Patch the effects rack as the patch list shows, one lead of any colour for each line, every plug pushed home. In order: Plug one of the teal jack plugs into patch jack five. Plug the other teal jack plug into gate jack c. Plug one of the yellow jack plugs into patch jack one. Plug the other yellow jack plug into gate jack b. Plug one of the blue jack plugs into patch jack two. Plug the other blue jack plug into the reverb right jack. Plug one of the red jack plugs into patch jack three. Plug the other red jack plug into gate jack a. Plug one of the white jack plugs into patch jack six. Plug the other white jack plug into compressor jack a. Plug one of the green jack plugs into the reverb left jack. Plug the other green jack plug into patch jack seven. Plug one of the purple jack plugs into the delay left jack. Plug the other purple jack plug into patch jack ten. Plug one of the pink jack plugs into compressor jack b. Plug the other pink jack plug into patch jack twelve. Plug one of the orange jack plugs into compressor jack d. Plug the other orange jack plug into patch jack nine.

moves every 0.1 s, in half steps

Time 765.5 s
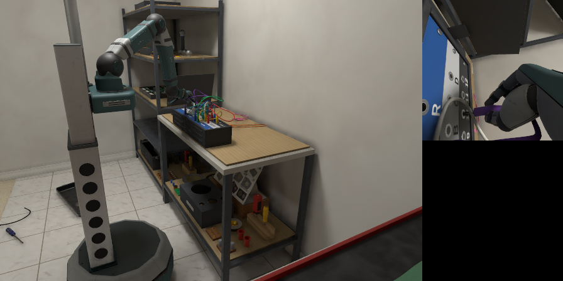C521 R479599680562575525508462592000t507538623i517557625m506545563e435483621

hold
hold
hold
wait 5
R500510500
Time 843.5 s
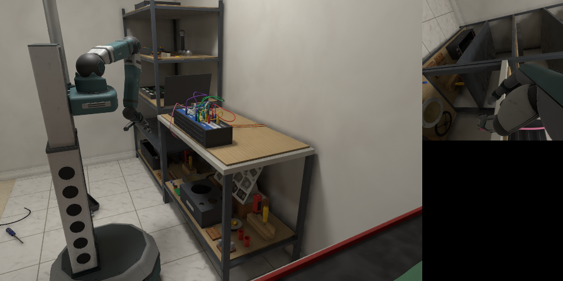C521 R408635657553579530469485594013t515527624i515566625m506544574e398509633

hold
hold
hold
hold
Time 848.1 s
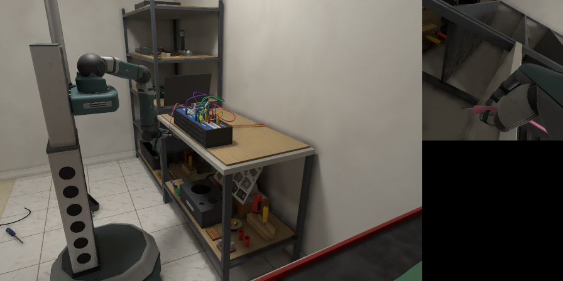C521 R440651682584527546454491589001t515535624i516558625m506544568e409546630

R498500500i501491497m500500497
R484500490497498505500m500500497
R463498480495496513500
R452486475492496519500
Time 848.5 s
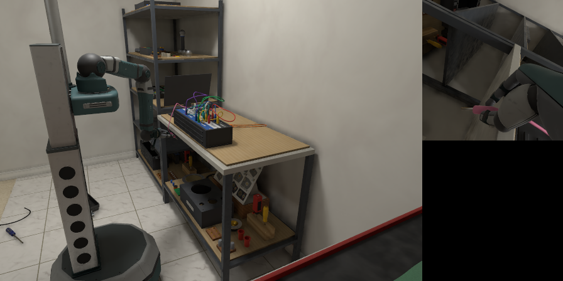C521 R436651680583532547454491588001t515535624i516559625m507544564e408544631

R450472475489498524500t502509497m500501498
R461448481488500526500t502512497i502488496m500501499
R474428488488504528500t502514496i502486495
R483412492486506528500t502517494i502484494
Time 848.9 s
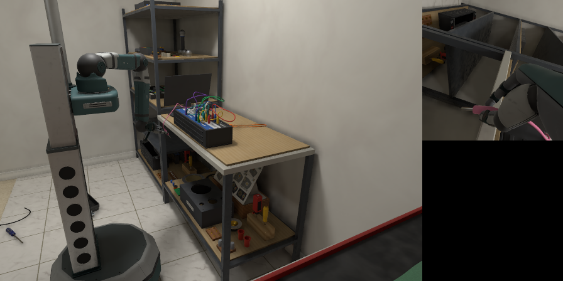C521 R428642676575549544455490589001t515535624i516558625m507545563e405527633

R487404493485508530500t503519493i503482493
R489400494486508528500t503521492i504480492
R491396494486510526500i504479491
R493394494487510522500t503522491i503478490
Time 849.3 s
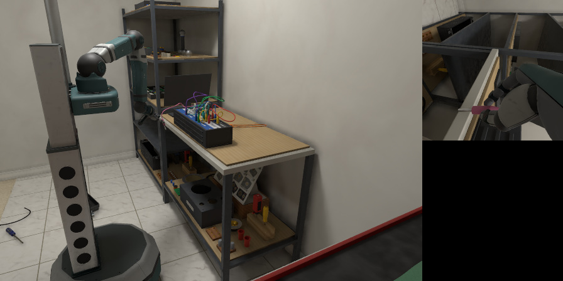C521 R425623674566567534462491592000t514537624i520557625m507545563e403499628

R497392495488510520500
R499390496490510518500
R501388496490510516500t507520492i502481492
R501388496491508514500t508521492
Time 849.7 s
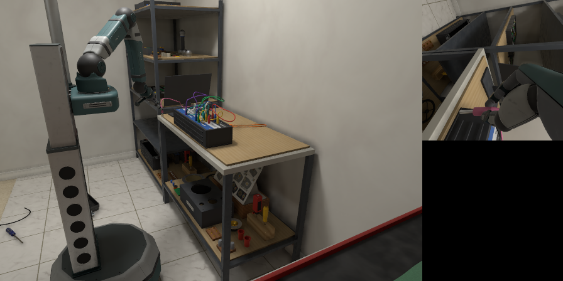C521 R424603673559576525469493595000t512536624i516557625m507545563e398473615

R499386496491508514500t508523491i504480491
R497386495491508512500t506521492i504481492
R497386495494506511500i504480492
R493388492494506509500
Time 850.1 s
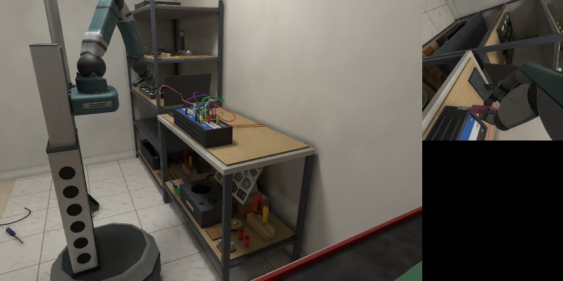C521 R423578672552584517475496597000t516537624i523557625m507545563e391456595

R491388492494504507500t503517493i497481491
R489386494497502505500t503514494i492488494
R487386493497500503500t502508497i494493497
R485388493498498502500t502492504i494508503m500499506
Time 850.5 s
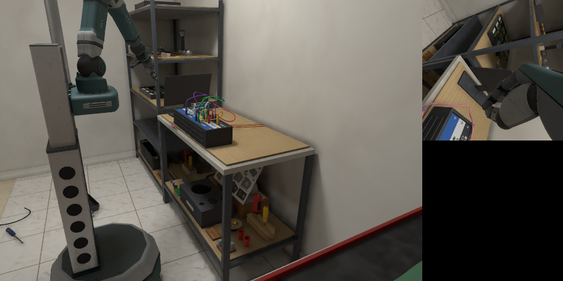C521 R420554670549586514476498597000t511546620i520549623m507545563e383447576

R484388490t504495504i497504503m500498512
R484388490500498500500t505498503i499501502
R484388490500496500500t503502501i500497500
R482390488498496502500t502507498i501492497m500501501
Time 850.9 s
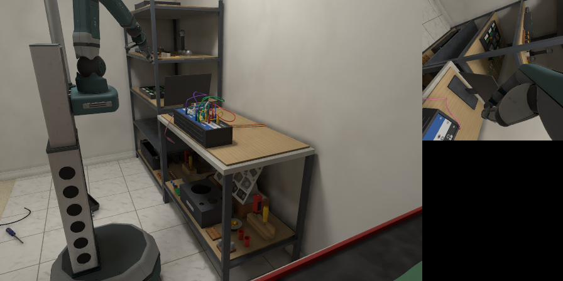C521 R417531668549586515474498597000t514541624i516553626m507543574e377444559

R486418489496498501500t503516494i503483493m500500497
R493462494t502512496i502489496
Rt501504499i500496499m500500497
R502502502t502503499i501497499m500500497
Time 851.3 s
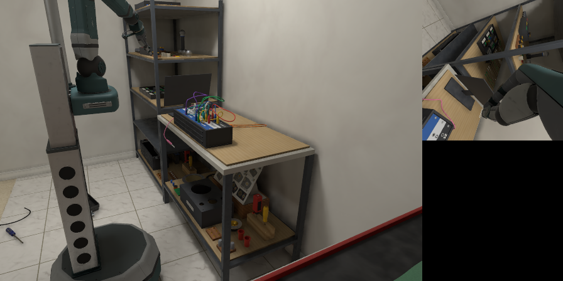C521 R415521667548587514473500596000t514542624i517552625m507543572e375443554

Ri501497499m500500497
Rt501503499m500500497
hold
hold
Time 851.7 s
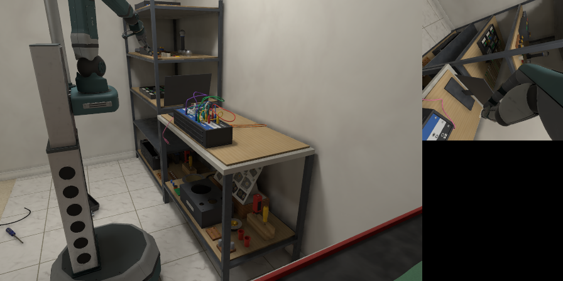C521 R415521667548587513473500596000t514541624i517552626m507543568e375443554

Ri500497499
hold
hold
hold
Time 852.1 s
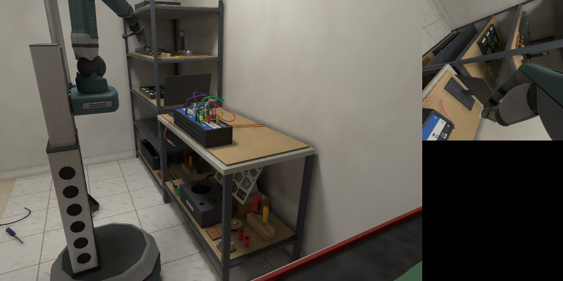C521 R415521667548587513473500596000t514541624i517553626m507543568e375443554

Rt501503498
hold
Ri501498499
Rt501503499
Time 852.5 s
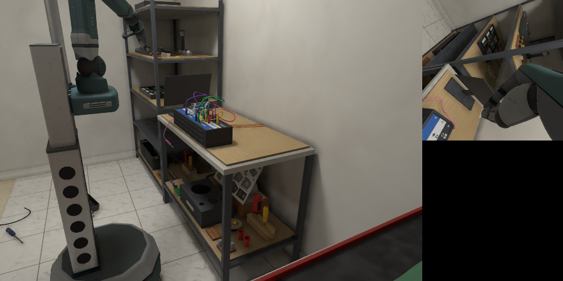C521 R415521667548587513473500596000t514541623i517552625m507543568e375443554

hold
hold
hold
hold
